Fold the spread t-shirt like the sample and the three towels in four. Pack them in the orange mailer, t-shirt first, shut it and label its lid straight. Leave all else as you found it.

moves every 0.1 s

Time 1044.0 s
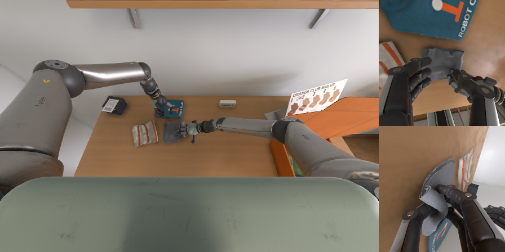C560 R485691347418556511443419487000t500492645i523498645m500510649r477496645e589600301 L464667369526596489596475509039t500529645i523472647m500472647r477472647e413559319 E500560

hold
R498497499501500498500 L496497497500499500500
R497494499502500495500 L491496495500497501500
R497491498503500493500 L487494493501496502500
R497489498504499491500e499485511 L485493491501495502500
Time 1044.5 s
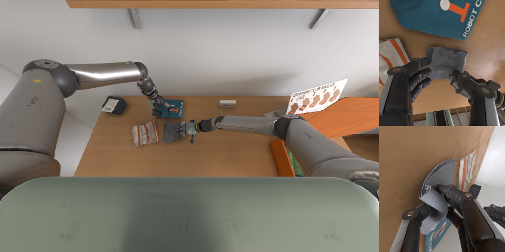C560 R484688347422562512437424485000t500492645i523498645m500510649r477496645e590597302 L460665367524597491596477513039t500529645i523472647m500472647r477472647e409558317 E500560

R497487498504499489500e498482513 L482492490500494501500
R497485498505499488500e497482513 L480491488500494502500
R498484498505499488500e497482513 L480490487500494502500
R498482497505499488500 L481489486500494502500
R499482496504500488500 L481489485500494502500
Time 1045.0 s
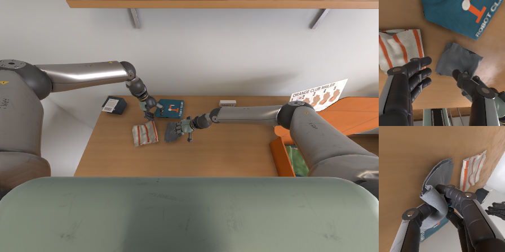C560 R483680346438576517422441478000t500492645i523498645m500510649r477496645e589587309 L449660361522597494595480524039t500529645i523472647m500472647r477472647e396554311 E500560

R500481497503500488500 L482488486500493502500
R502480496501501487500 L482488484500492502500
R504478495499503487500 L482488481499491502500
R505476494498504487500 L481486480499490501500
R508475493497503487500 L482485479500490501500
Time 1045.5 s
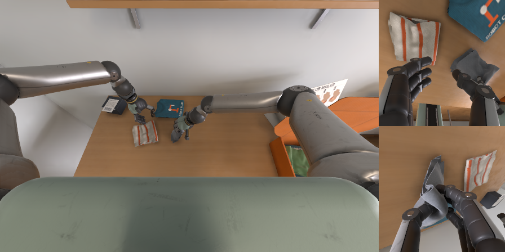C560 R485670345456587520411459481000t500492645i523498644m500510649r477496645e584577315 L440654353520598497591483539039t500529645i523472647m500472647r477472647e384550302 E500560

R510474493497503487500e484474513 L482485479500490501500
R512474492498504487500 L483486479499490501500
R512475491498504487500 L485486481499490502500
R512476491497503488500 L486487482499490502500
R513477491497503490500 L487488484499490501500
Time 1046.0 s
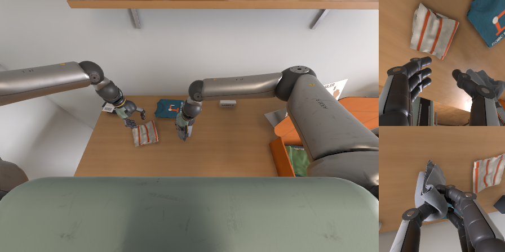C560 R492656341480596518402482489000t500492645i523498644m500510649r477496645e577565321 L429647342518598500581486557039t500529645i523472647m500472647r477472647e373548290 E500560

R513478491498503493500 L489490486499491500500
R514479489499502495500 L490490487499491499500
R516480489499501496500e504482502 L490490487499491499500
R516480488499501497500e505477501 L490490487499491499500e489497483
R516479488499501497500e504472501 L490490487499491499500
